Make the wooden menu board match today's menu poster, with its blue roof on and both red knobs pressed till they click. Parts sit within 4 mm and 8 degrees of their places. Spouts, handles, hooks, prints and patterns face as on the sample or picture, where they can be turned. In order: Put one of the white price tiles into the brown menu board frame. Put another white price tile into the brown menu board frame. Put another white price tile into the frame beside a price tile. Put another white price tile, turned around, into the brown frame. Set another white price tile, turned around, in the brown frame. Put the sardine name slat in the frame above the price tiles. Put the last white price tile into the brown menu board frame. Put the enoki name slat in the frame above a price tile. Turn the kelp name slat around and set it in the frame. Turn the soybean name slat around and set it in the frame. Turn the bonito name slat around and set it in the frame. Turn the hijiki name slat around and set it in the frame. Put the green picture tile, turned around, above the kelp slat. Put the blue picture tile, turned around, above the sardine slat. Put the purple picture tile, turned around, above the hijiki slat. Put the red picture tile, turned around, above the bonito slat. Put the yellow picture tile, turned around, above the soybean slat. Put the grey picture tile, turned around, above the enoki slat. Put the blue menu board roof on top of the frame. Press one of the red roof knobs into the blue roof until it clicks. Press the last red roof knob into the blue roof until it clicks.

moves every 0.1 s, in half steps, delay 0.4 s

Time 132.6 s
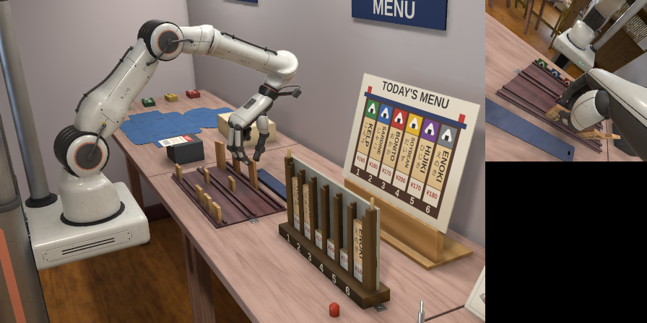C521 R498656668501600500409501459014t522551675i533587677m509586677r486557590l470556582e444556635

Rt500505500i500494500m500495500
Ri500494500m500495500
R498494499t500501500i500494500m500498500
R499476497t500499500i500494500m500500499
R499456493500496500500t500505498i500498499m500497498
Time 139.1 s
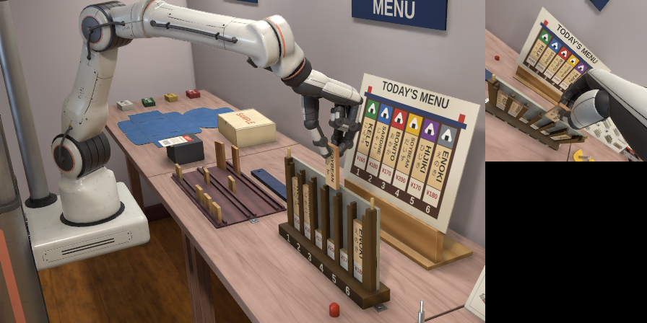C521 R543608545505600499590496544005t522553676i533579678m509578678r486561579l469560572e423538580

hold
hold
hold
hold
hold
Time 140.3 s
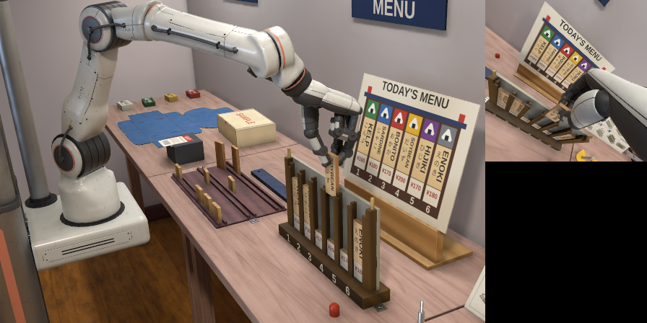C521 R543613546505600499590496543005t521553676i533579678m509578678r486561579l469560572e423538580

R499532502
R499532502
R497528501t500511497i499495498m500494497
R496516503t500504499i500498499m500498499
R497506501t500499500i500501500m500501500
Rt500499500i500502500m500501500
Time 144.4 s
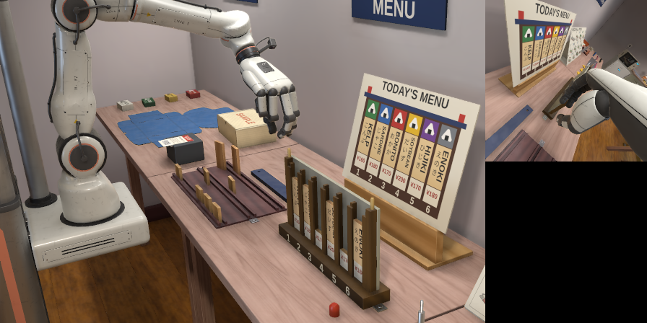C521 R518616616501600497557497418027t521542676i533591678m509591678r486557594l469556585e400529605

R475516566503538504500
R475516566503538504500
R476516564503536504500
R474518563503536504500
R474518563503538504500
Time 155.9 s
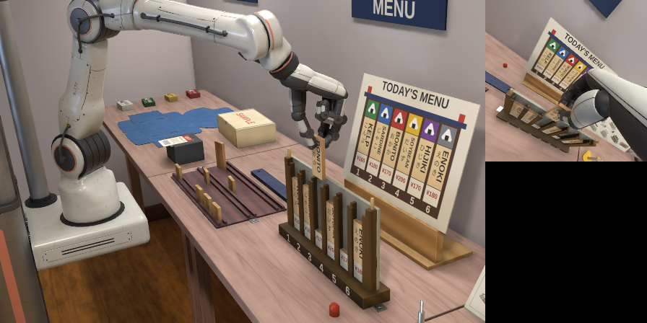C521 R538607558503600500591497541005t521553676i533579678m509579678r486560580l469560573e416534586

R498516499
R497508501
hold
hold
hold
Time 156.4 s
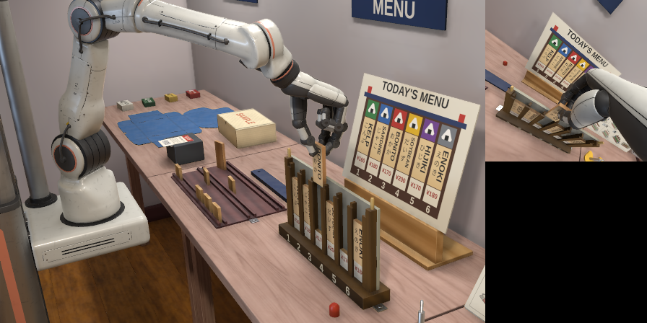C521 R538612558503600500591497541005t521553676i533579678m509579678r486560580l469560573e416534586

R500512500
R500526500
R497534501
R497532501
R497532501
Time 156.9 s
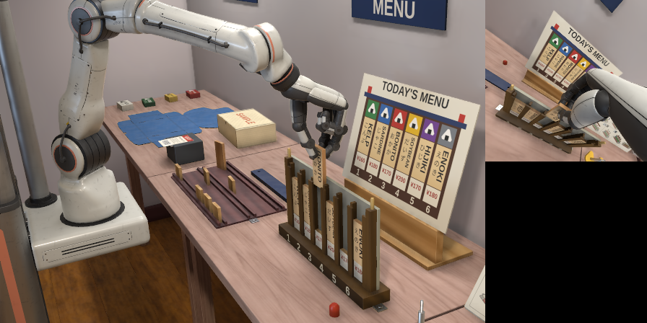C521 R538613558504600500591497541005t521553676i533579678m509579678r486560580l469560573e416534586

R497528501t501511496i499494498m500495498
R497516501t500504499i500498499m500498499
R497506501t500499500i500501500m500501500
Rt500499500i500501500m500501500
Rt500498500i500502500m500502500
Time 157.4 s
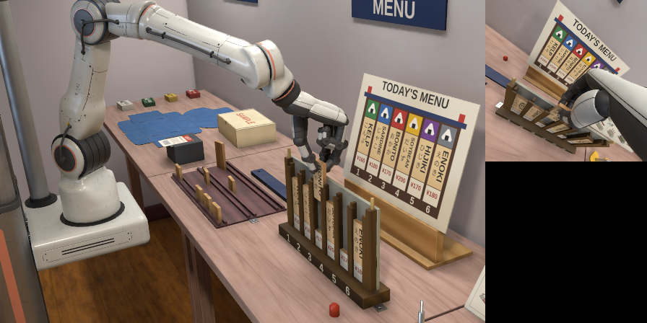C521 R538622558503600500591497541005t521553676i533579678m509579678r486560580l469560573e418535585

Rt500498500i500503500m500502500
Rt500495500i500506500m500507500r500499502l500499502
Rt500493500i500508500m500509500r500496504l500500504
Rt500494500i500507500r500498508l501498505
Rr500499506l502497508
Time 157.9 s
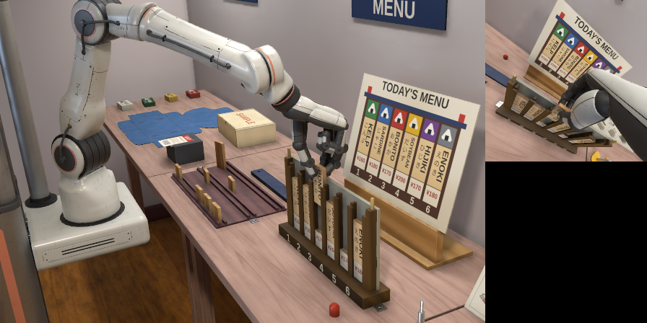C521 R538624558503600500591497541010t521550677i533581678m509581678r486560580l469560573e418535585

Rr500500504l501497505
R499492502500502500500r500500503l501498504
R498478503500510500500r500500503l500500502
R494468510500518500500r500500503l500500502
R485464531500528500500r500500503l500500502
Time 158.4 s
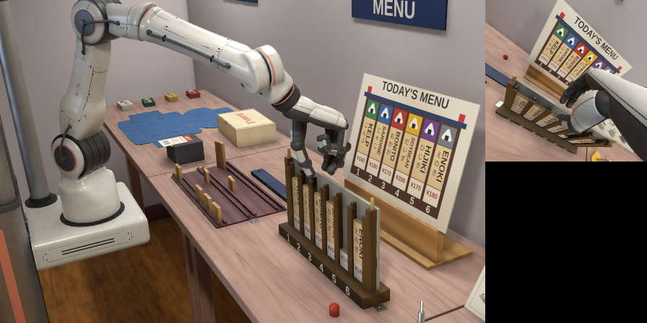C521 R538624558503600500591497541027t521543677i533591678m509590678r486557588l470557581e418535585

R476470551500534500500r500500503
R470480570497536501500
R466490577497534501500
R467492575499532502500
R469494572501532503500
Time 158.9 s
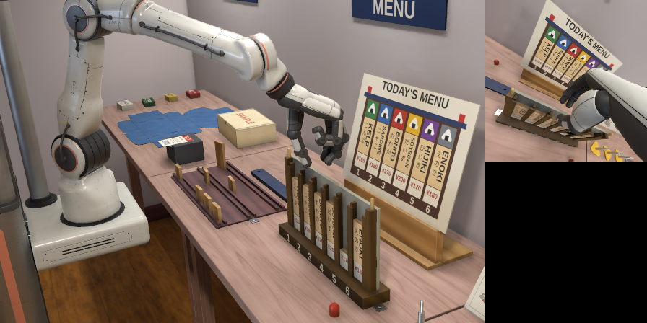C521 R536617562503600500597497525027t521542677i533591678m509591678r486557593l469556585e413532589

R471496569502532501500
R473496565500530500500
R472496567499530502500
R470498570501532503500
R470500570501534503500
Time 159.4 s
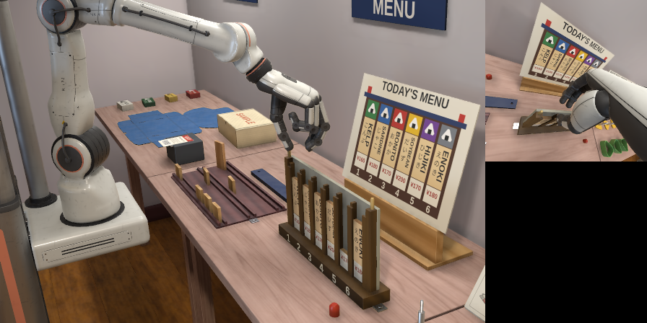C521 R528615582502600498600498493027t521542677i533591678m509591678r486557594l469556585e395529599

R469500572501536503500
R469500576501536503500
R469502576501536503500
R468504574501536503500
R468506574501536503500
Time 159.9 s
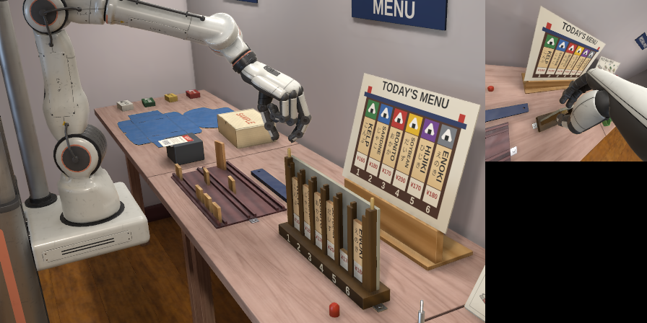C521 R520614601502600498593497463027t521542677i533591678m509591678r486557594l469556585e386529600

R469508576501538503500
R469510576502538505500
R468512574502536505500
R468512574503536504500
R468512574503536504500
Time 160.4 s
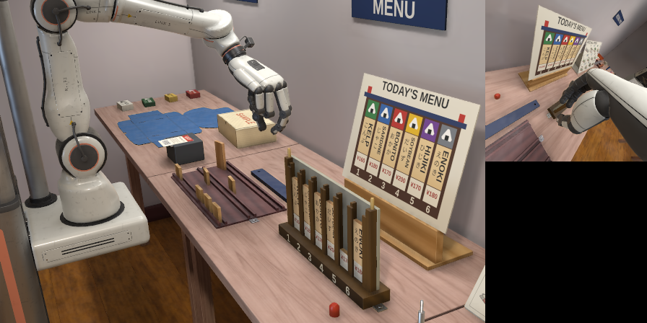C521 R512615621503600498575496434027t521542677i533591678m509591678r486557594l469556585e388528600

R468514574502538505500
R468516574502538505500
R469518572503536504500
R469518572503536504500
R468518574503538504500
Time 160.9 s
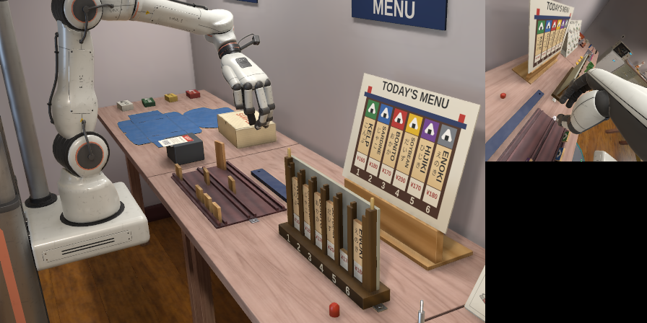C521 R503618644502600498545497411027t521542677i533591678m509591678r486557594l469556585e403530611

R469520572503538504500
R469522572503538504500
R470522570505536503500
R468522569505536503500
R468522569503538504500
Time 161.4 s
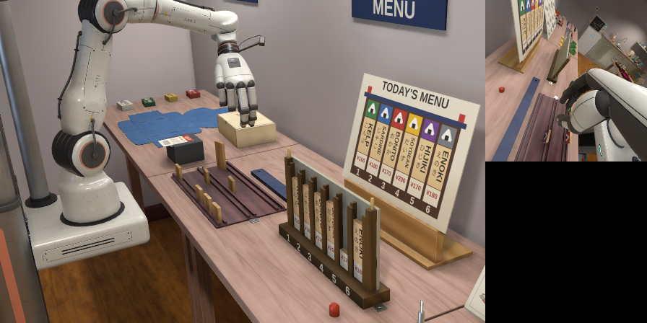C521 R495622662501600498515498401027t521542677i533591678m509591678r486557594l469556585e412534622

R470524570503536504500
R470528570503536502500
R468528569503538502500
R468526569503538502500
R471526569505536503500
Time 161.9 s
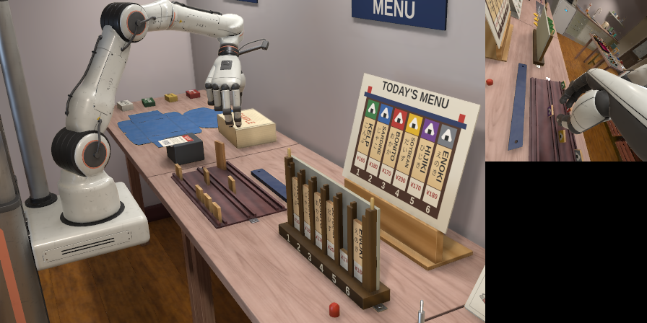C521 R487627682501600498480498402027t521542677i533591678m509591678r486557594l469556585e421543637

R471528569505536503500
R471530569503538502500
R471530569504536500500
R472528567506536501500
R474522559505532503500
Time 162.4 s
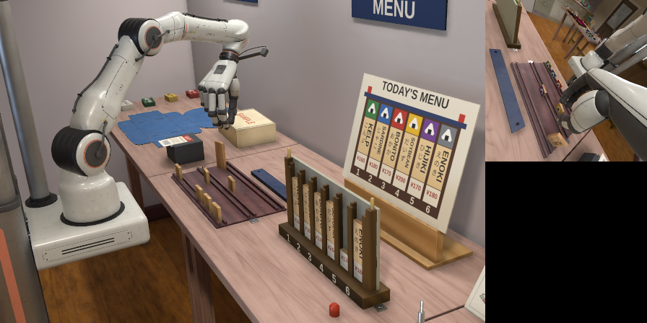C521 R479635701501600499448499414027t521542677i533591678m509591678r486557594l469556585e428555650

R482518545505524503500
R488512530506516501500
hold
R499498502
hold
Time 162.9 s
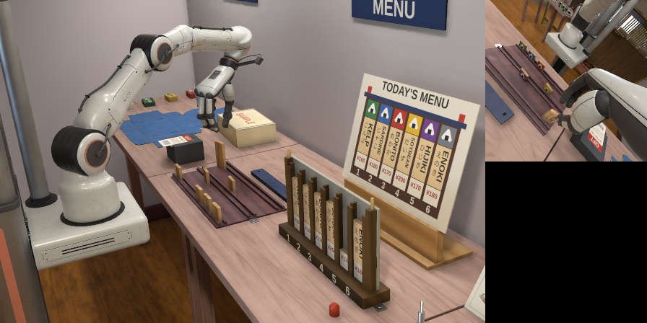C521 R472643718501600498424500435027t521542677i533591678m509591678r486557594l469556585e432568660

hold
hold
hold
R498498495
hold
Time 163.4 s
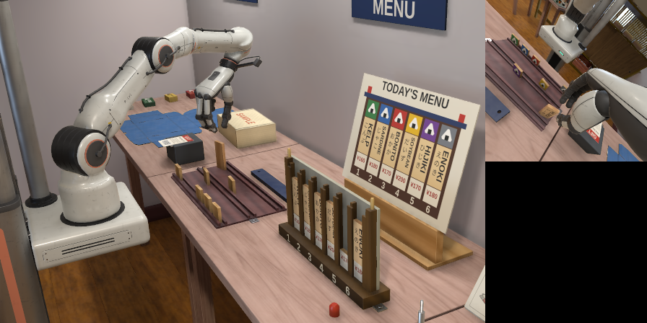C521 R471644721501600500421501439027t521542677i533591678m509591678r486557594l469556585e433570661

hold
hold
R498512487500498500500t500501500
R498526478t501505499i500498500m500498499r500500499l501500499
R497534477500498500500t500502500m500498500r499500500l501500500
R497534480500498500500t500503500i500499500m500498500r500500499
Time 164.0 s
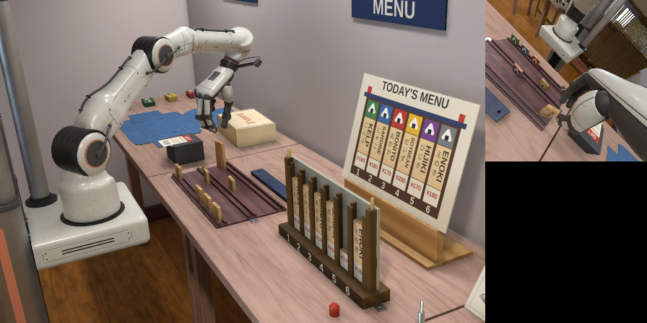C521 R471644721501600501421501439027t521542677i533591678m509591678r486557594l469556585e433570661

R496534486t500507498i500497499m500496499r500501497l500500497
R498532492t500501500i500499500m500499500r501500500l500500499
R497530496t500497501r500500501l500500501
R499526497t500498502i500500501m500499501
R499516497t500503500i500496500m500496500
